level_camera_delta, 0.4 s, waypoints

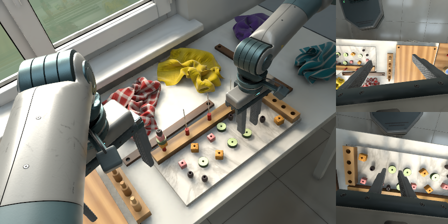R 127 718 534, 0 100 0, -82 1 -57, 39. L -162 479 245, 0 100 0, -70 0 -71, 128. Camera 780, -12 76 64, 99 15 0

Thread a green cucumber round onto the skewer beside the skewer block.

R499523499499500500500 L500500500500500500500
